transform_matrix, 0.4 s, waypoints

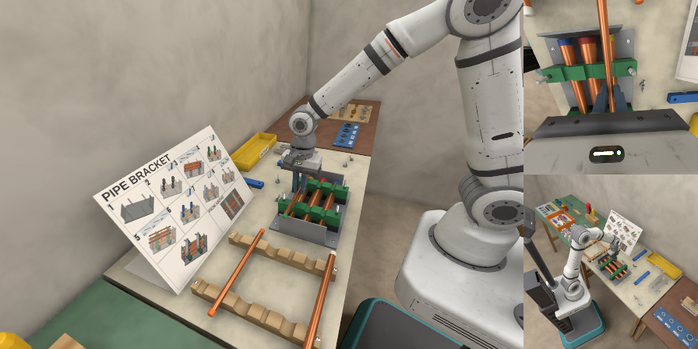R 494 128 107, 0 1 -100, 97 25 0, 11. Base. Camera 185 661 558, 55 -63 -54, -77 -64 -4
matrix: -0.246 0.969 0.001 0.494 0.969 0.246 0.008 0.128 0.008 0.003 -1.000 0.107; gripper: 0.011
base: 0.000 0.000 0.000

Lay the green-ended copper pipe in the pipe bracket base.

matrix: -0.246 0.969 0.004 0.511 0.969 0.246 0.002 0.091 0.001 0.004 -1.000 0.097; gripper: 0.000
